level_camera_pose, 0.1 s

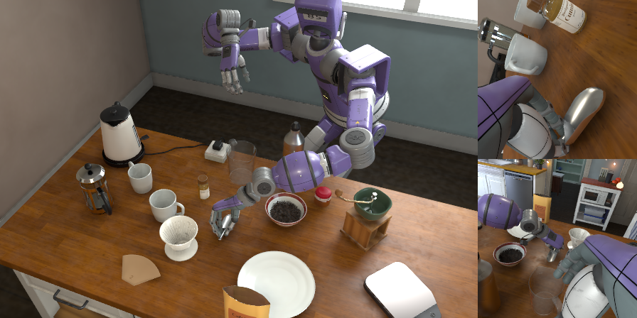R 10 820 1286, 39 91 -16, -37 0 -93, 60, tips 15 9 124, 21 84 126, 4 85 126, -12 84 122. L -56 1103 882, -16 88 -46, 93 -2 -36, 5, tips 15 -35 124, 21 -56 126, 4 -55 125, -12 -49 122. Camera 1121, 0 67 74, 100 1 0
R502705572539591484463500407060t500500500i500500500m500500500r500500500 L486776471484588454593498464005t500500500i500500500m500500500r500500500

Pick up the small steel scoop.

R502705571539591484463500407060r500499500 L486776470488590457593495465007t500501500i499498500m500497500r500497500
